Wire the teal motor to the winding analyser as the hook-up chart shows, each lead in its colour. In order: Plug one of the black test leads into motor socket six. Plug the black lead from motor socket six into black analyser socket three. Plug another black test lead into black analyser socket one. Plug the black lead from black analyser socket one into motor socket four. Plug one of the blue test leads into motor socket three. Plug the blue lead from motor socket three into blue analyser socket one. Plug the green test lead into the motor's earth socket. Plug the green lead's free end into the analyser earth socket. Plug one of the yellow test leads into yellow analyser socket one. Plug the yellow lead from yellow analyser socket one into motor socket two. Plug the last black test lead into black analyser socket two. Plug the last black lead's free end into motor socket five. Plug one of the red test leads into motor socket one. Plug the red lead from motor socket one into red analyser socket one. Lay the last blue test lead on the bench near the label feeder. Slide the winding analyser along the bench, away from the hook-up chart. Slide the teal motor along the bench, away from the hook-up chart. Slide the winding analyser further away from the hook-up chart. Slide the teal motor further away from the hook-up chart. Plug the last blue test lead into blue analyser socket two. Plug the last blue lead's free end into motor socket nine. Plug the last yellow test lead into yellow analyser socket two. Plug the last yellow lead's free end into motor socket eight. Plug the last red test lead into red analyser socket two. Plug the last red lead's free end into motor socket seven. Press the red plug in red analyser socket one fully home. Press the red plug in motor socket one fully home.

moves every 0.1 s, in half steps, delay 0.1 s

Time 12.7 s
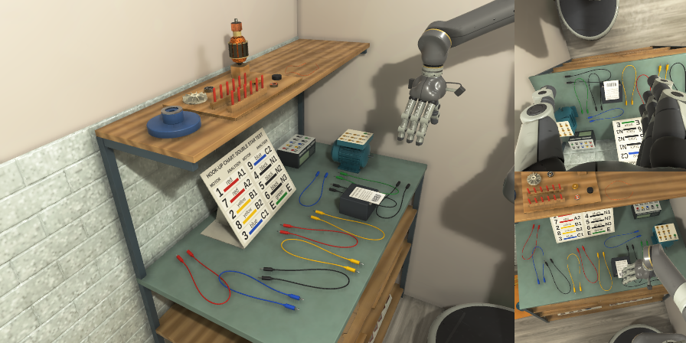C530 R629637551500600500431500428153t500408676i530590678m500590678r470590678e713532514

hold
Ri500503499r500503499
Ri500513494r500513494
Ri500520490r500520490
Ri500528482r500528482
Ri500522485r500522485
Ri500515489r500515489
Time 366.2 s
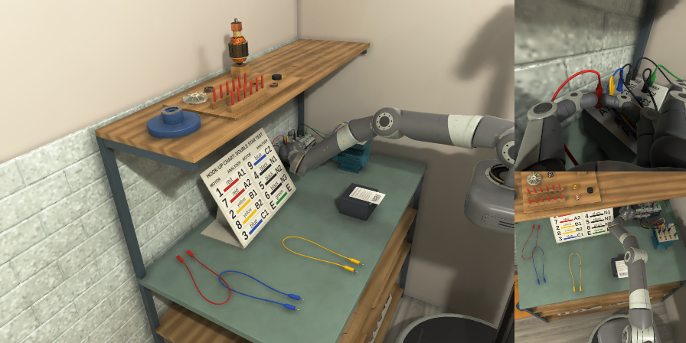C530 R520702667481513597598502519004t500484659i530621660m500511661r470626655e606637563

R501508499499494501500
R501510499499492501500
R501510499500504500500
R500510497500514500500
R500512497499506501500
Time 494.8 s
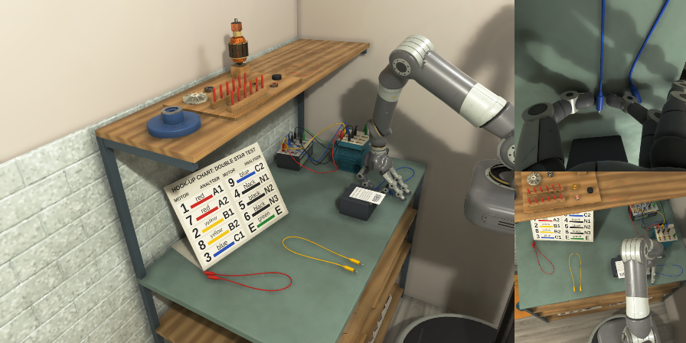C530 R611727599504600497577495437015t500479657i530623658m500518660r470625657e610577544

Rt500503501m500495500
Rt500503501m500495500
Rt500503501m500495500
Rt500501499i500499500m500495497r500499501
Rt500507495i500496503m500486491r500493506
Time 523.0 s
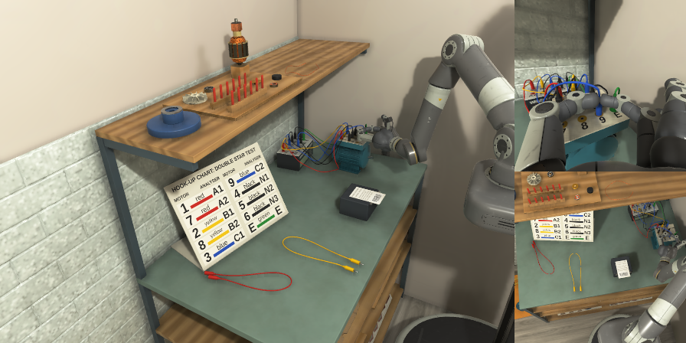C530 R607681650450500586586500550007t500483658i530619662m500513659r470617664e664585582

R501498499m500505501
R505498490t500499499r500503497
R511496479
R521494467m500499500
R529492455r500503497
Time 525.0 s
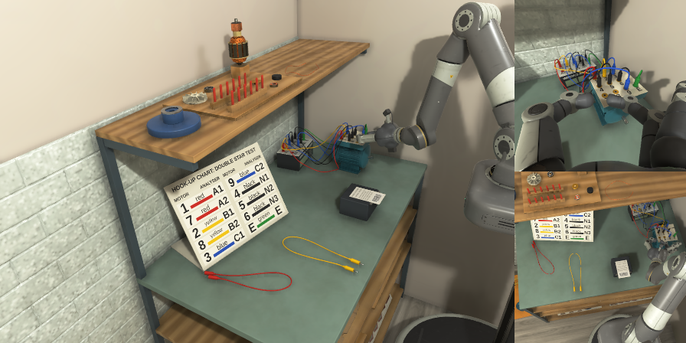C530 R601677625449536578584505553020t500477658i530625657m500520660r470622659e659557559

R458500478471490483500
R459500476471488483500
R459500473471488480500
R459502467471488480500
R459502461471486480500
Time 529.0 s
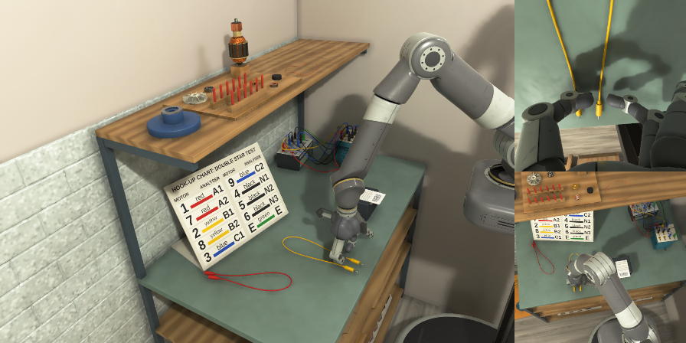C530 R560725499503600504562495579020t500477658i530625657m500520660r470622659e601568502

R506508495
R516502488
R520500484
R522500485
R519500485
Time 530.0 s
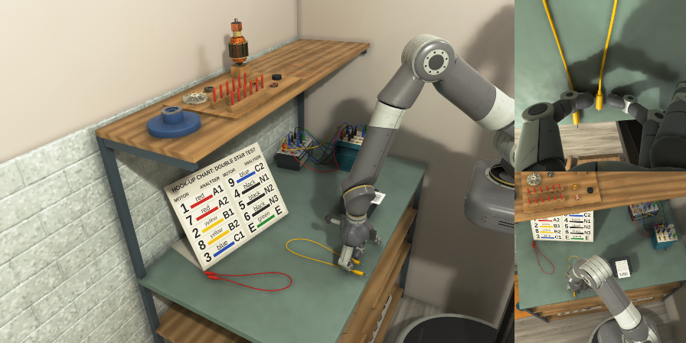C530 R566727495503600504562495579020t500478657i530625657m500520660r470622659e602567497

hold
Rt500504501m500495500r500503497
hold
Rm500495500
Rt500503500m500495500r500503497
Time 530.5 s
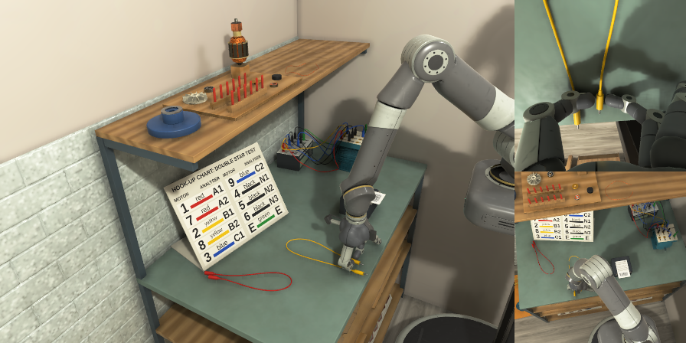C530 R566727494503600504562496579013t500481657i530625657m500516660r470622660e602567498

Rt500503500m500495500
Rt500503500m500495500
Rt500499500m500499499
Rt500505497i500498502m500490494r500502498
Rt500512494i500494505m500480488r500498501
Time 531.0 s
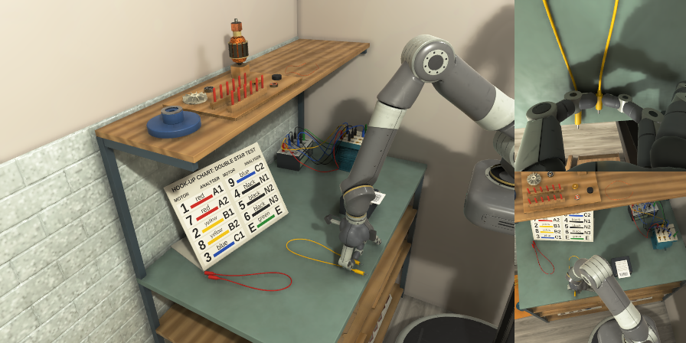C530 R566727495503600504562496579007t500482657i530625657m500513660r470621660e602567498

Rt500516491i500492507m500474483r500494504
Ri500492506r500493505
Ri500492506m500477485r500495503
Rt500515491i500492506m500476484r500497502
Rt500516491i500492505m500475483r500497502
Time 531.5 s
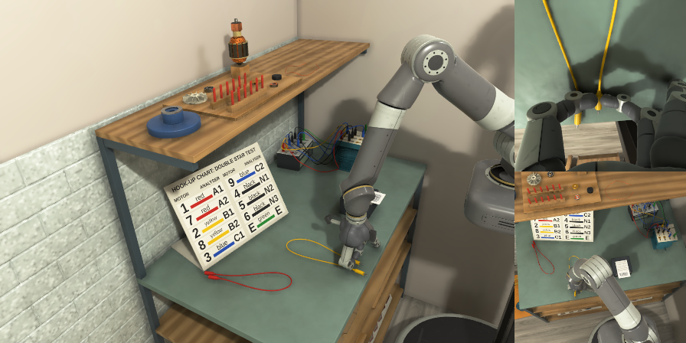C530 R566727495503600504562495579003t500484657i530614666m500510659r470611668e602567497

Ri500492505
hold
R499504499499500501500t500516491i500492505r500498501
R497500500
R497478506i500492505m500474482
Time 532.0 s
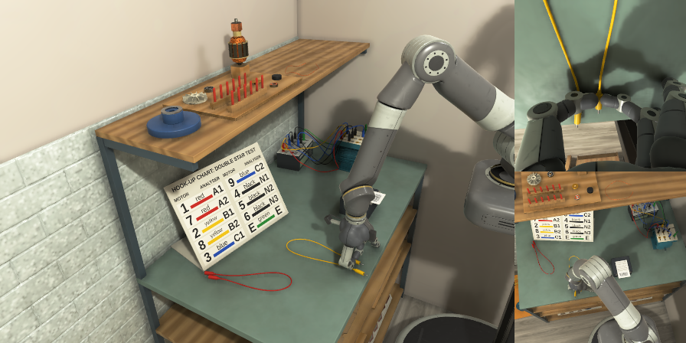C530 R566727495504600505561493579003t500485657i530608669m500510660r470608670e602567497

R492450515
R490426539500498503500t500516490i500495502
R485414560503496503500e555450542
R478416577506492503500e555454539
R475424585508488506500i500496502e550462525
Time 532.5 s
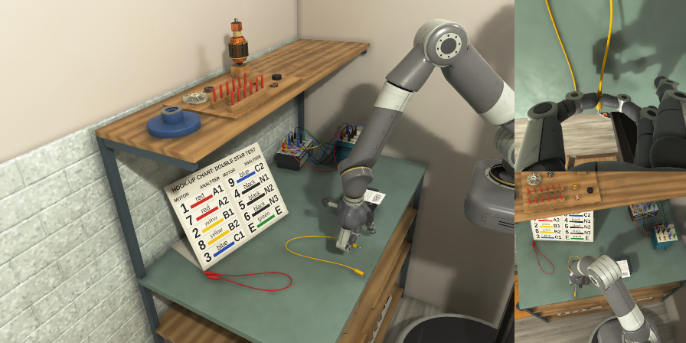C530 R563709505501600506560494580003t500485657i530599674m500510660r470602674e614555504

R476432590511486509500e544468519
R476438592512486510500e540472520
R475442597512484510500e537478520
R473446598511484512500
R476448598512484513500
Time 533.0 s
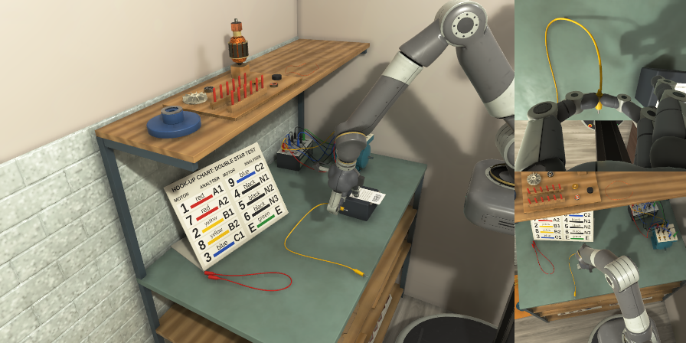C530 R556691531491598516548491587003t500485657i530595676m500510660r470602674e626547511

R476450601512484516500
R476454601512484519500
R476458604512484522500
R477464605512486525500
R479468607512488527500
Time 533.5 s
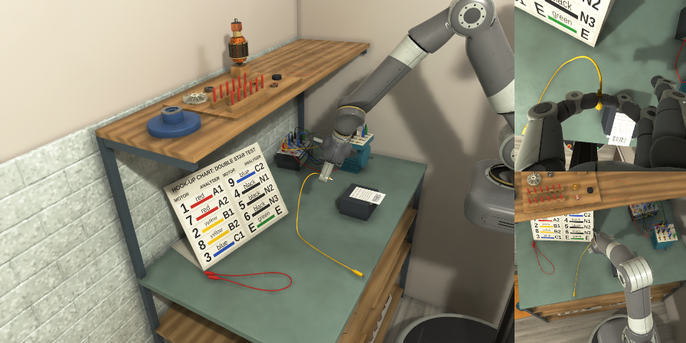C530 R548679559471593523536488593003t500485657i530595676m500510660r470602674e634545519

R479472604511490530500
R481476604510494532500
R481480607510500534500
R481484607510506537500
R484490604511512539500
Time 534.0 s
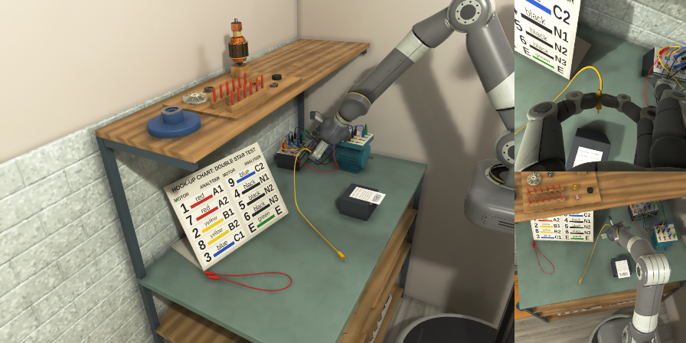C530 R542671589445578530534489593003t500485657i530595676m500510660r470602674e641548536

R486492603513516537500e476528530
R486494600514522536500e458532519
R486496597515528537500
R492498597517532536500
R493500596518532532500
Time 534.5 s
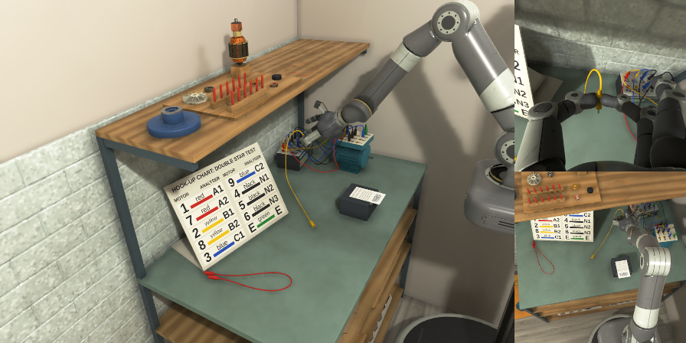C530 R538668618431552550555492583002t500485657i530595676m500510660r470602674e631557543

R492506592519534529500
R492510589520534528500
R489520586522534526500
R491530585522536524500
R491548579523534522500
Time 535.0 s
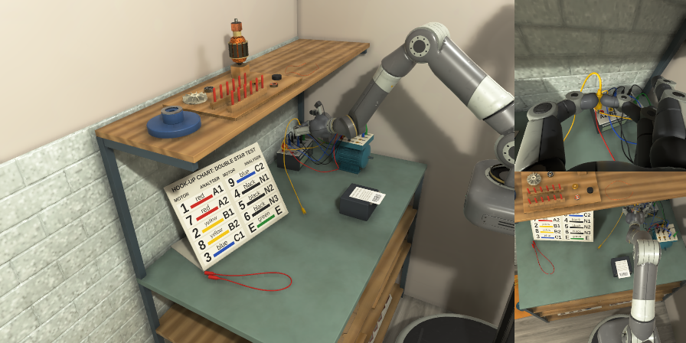C530 R536670644441523577579496562002t500485657i530595676m500510660r470602674e616576551

R490564572522532521500
R489580556519526518500
R490584539516520512500e454636518
R492574524510512507500e470606509
R494556511
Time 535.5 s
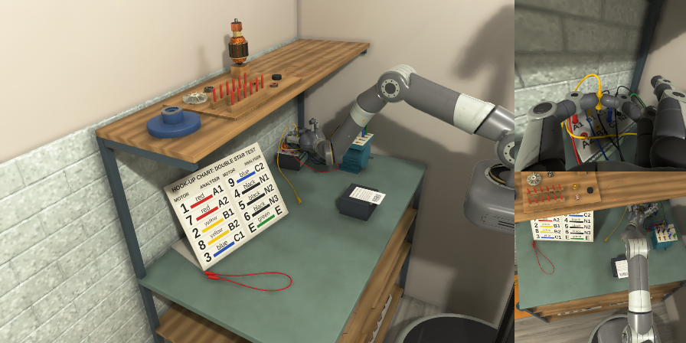C530 R534688662459501591591500541002t500485657i530595676m500510660r470602674e604610558

R497532503501502501500
hold
hold
hold
R500500500
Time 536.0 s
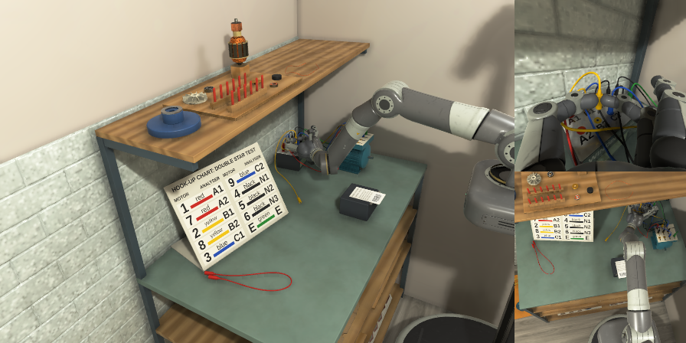C530 R533694663460500592592500540002t500485657i530595676m500510660r470602674e603614558

R500502500
R500514497
R502526496
R499524499
R497514506
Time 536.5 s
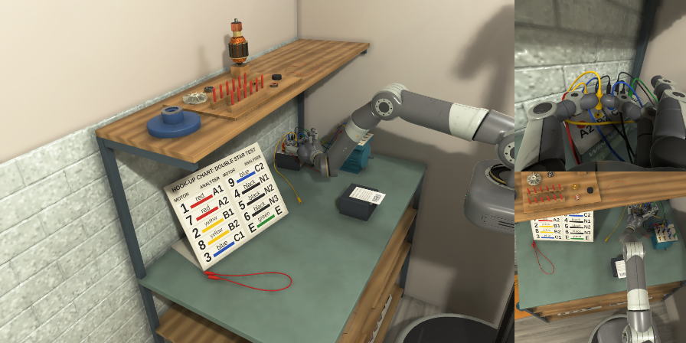C530 R533698662460500592592500540002t500485657i530595676m500510660r470602674e603618559

R497508508
R498508507
R500510503
R501512499
R501514499
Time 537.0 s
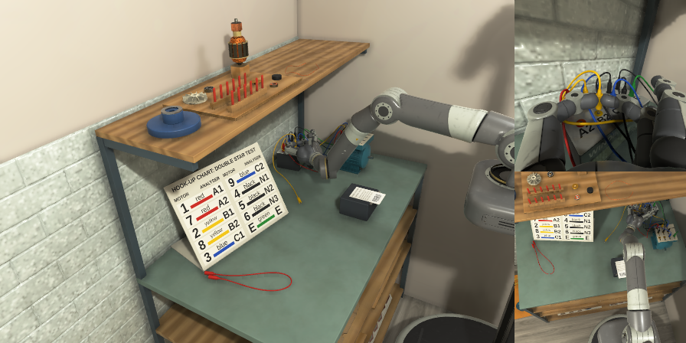C530 R533699663460500592592500540002t500485657i530595676m500510660r470602674e603620559

R500512500
R501514499
R500510500
R500510500
hold
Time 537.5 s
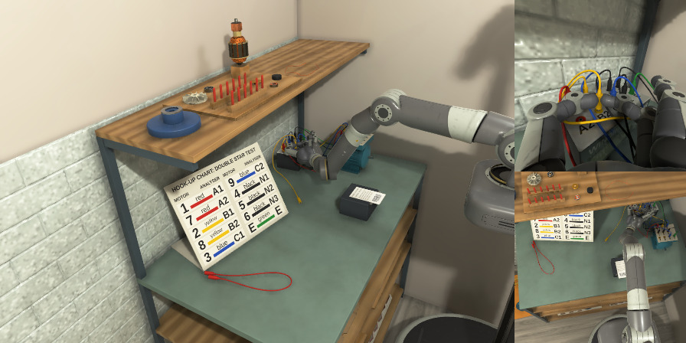C530 R533701663460500592592500540002t500485657i530595676m500510660r470602674e603622559

hold
R500504500t500515491i500502499m500476484r500503498
R500500500t500507496i500514492m500488492r500513492
Rt500499499i500522487m500502498r500520485
R500496500t500496501m500507500r500518487
R499480499t500495500i500516489m500508500
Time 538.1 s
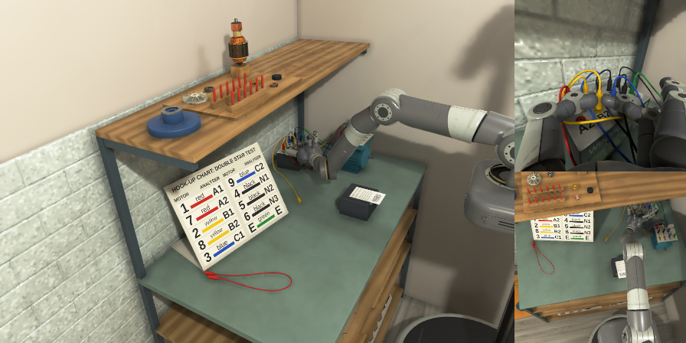C530 R533700663460500592592500540006t500484657i530614666m500513659r470615666e603621559

R500466497t500495501i500511491m500507501
R500474497m500502501r500505496
Rt500499500r500505496
Ri500501499m500499500r500505495
Rt500501500r500503497
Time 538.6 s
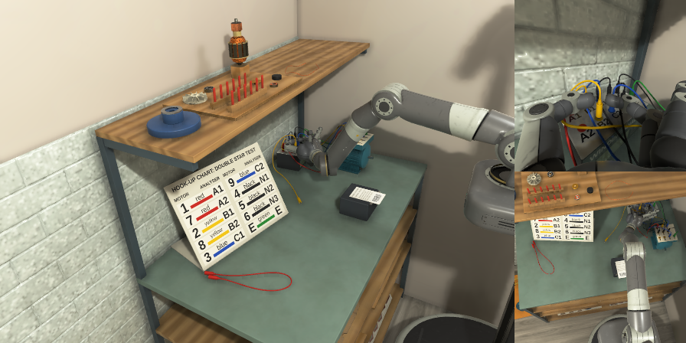C530 R533696663460500592592500540015t500479657i530625657m500518660r470622659e603616559

Rr500503497
Rt500504501m500496500
Rt500505500m500495500
Rm500495500
Rt500504500m500495500r500503497
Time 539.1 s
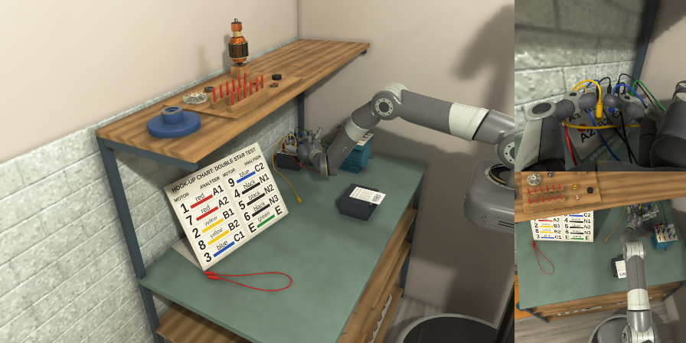C530 R533696663460500592592500540007t500484658i530624657m500514660r470621660e603616559

Rt500504500m500495500
Rm500495500
Rt500504500m500496500
Rt500504500m500497500
Rt500500499m500499499
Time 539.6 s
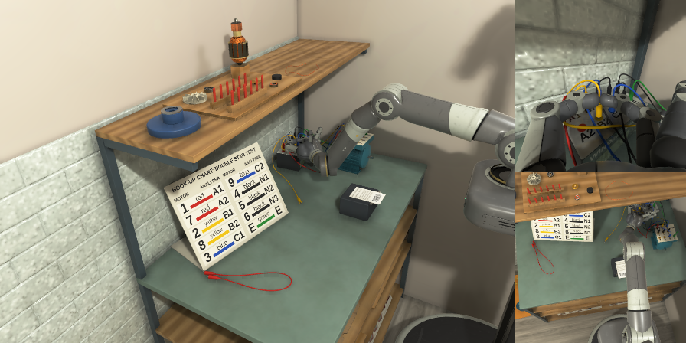C530 R533696663460500592592500540000t500488658i530624657m500508661r470620661e603616559

R500506500t500503497i500497502m500493496r500502498
R501514499t500504497i500495504m500492496r500500499
R500520497i500493506m500492496r500499501
R502528496t500505497i500493505m500491495r500499501
R503532497t500506497i500492506
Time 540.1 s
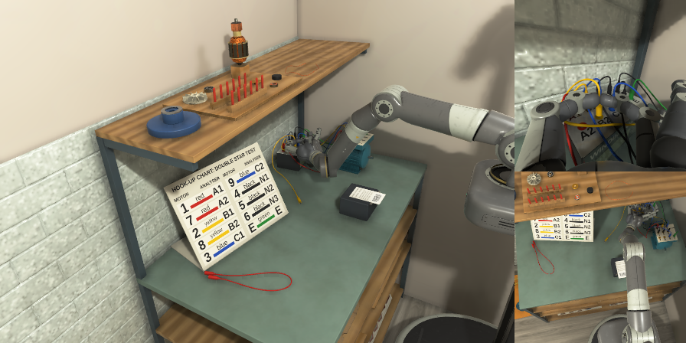C530 R533697663460499592592500540000t500487658i530619662m500508661r470617664e603618559

R503536497t500506496m500489493
R504536496t500507496i500496503
R503530494m500488493r500499500
R500530494t500508495m500487492
R499530496
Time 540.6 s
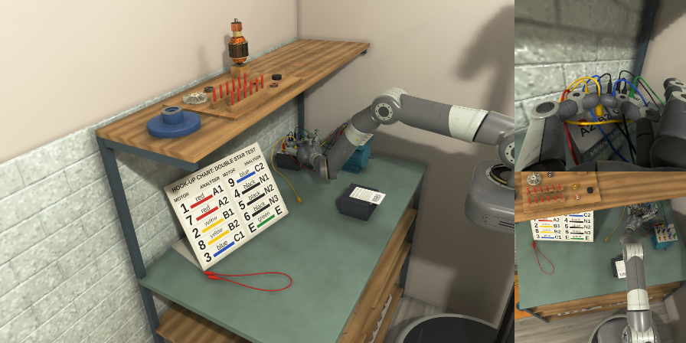C530 R533698663460498592592500540000t500487658i530611667m500509661r470616664e603621559

R499530499t500509495i500498501m500485491r500494504
R501530501
R504530502t500509494i500497502m500484490r500493505
R507528499
R504518499t500510494i500498502m500482489r500496502
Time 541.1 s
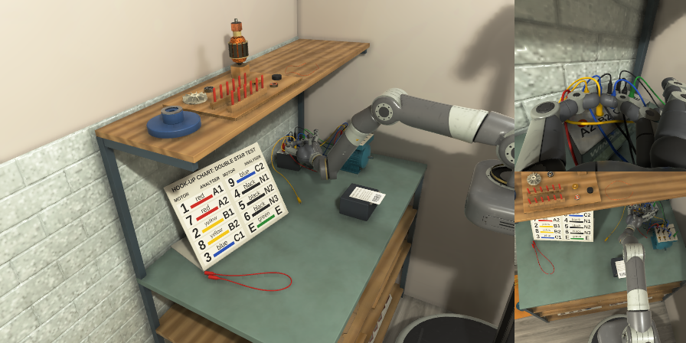C530 R533698663460498591591501540000t500487658i530608669m500509661r470609669e603621559

R503510497t500511493i500498501m500482488r500497502
R502508496i500497502m500481488r500497502
Rt500512492m500480487r500497502
hold
Rt500513491i500497501m500479485r500497501
R501508499i500498501
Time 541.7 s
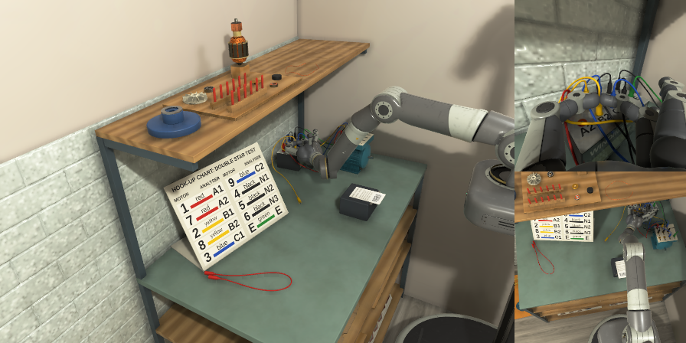C530 R533698663460499592592500540000t500487659i530604672m500508661r470603672e603619559

R500502500t500508494i500504497m500486490r500505497
R500496500t500498498i500514491m500501496r500515491
Rt500490501i500518487m500511499r500519487
Rt500489501i500516488m500513499r500515488
Rt500491500m500512501
R499498499t500496499i500505496m500505500
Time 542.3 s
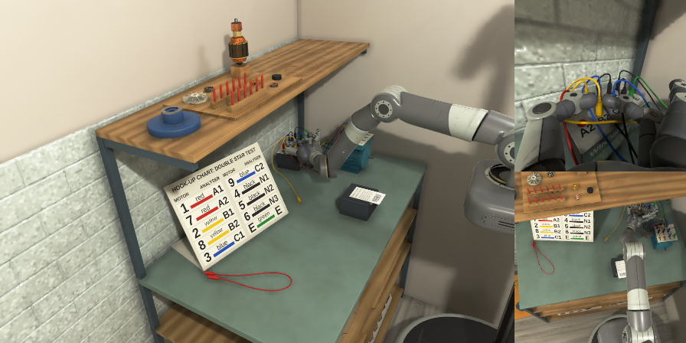C530 R533698663460500592592500540015t500480659i530622659m500518660r470622659e603618559

R503496492m500501500r500502498
R508492479
R516486464r500501500
R522482453
R525476442
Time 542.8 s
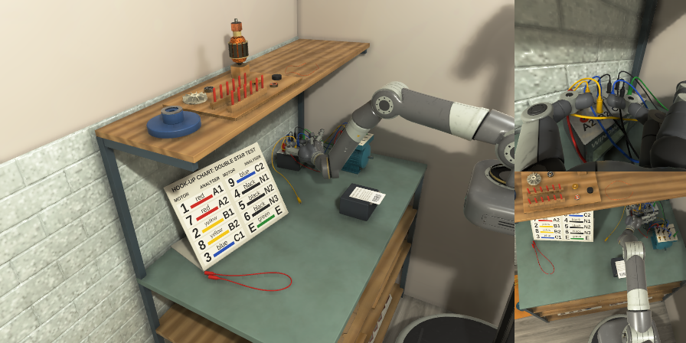C530 R536696657460500592592500540021t500477657i530625657m500521660r470626656e603611557

R527476437
R517484460
R505494487
hold
hold
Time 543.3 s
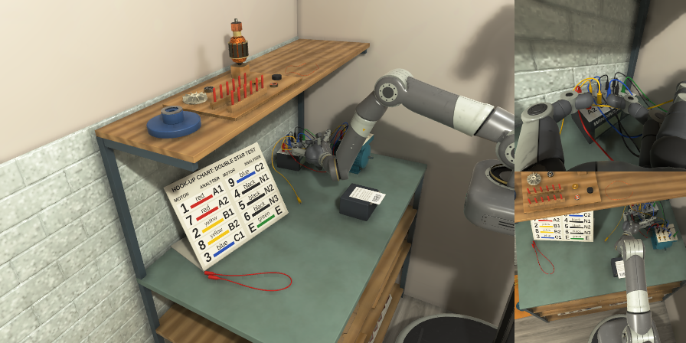C530 R540691646460500592592500540021t500477657i530625657m500521660r470625657e603604554

R495494474500498500500
R491488446496496498500
R484486420486490497500
R480492410478484493500
R483506423472480490500
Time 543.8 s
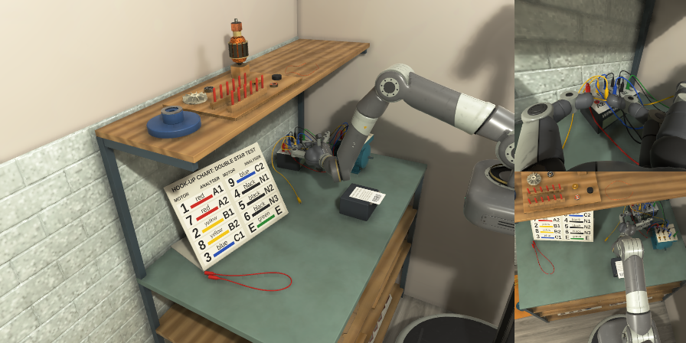C530 R537690633455507589589502545021t500477657i530625657m500521660r470625657e603592549

R487518444467478487500
R492526464464478484500
R497530473465478483500
R505530476465480480500
R508526476466484477500
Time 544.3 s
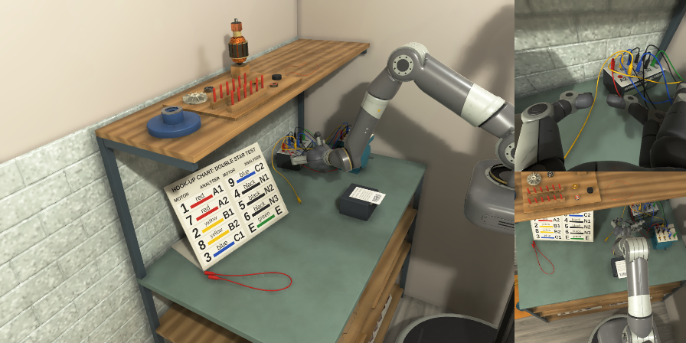C530 R534695620443536574580506559020t500477657i530625657m500521660r470625657e610581549

R511520471466490474500
R511516465466494474500
R512514462467500473500
R513512461470506473500
R507510461473512476500
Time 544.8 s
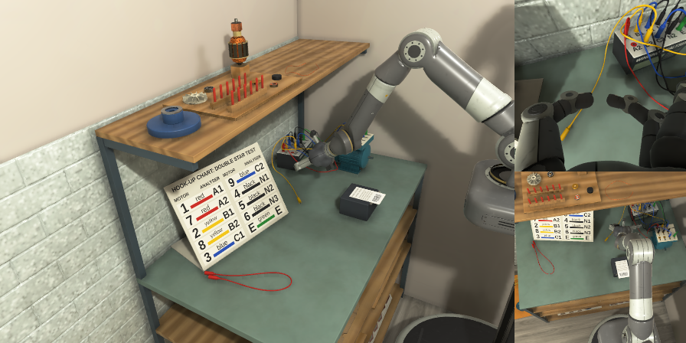C530 R537702611450568554577508563020t500477657i530625657m500521660r470625657e615571544

R502508463475514479500
R497506464481514482500
R496506469482516484500
R491508467481520482500
R486510461480524481500
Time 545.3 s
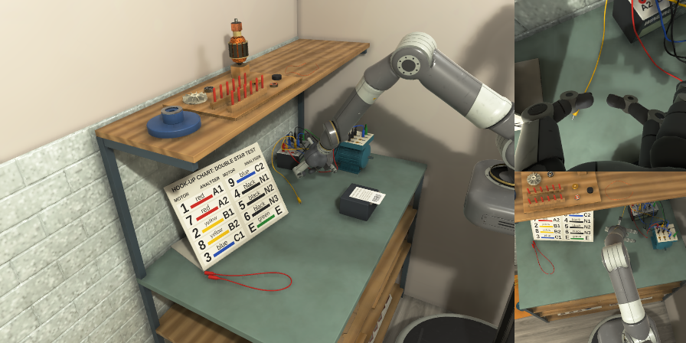C530 R539705600471587540587506549020t500477657i530625657m500521660r470625657e598575515

R479514457480528481500
R475520455478530482500e455570454
R472528458475530482500
R470536465475528482500
R474540475479520486500
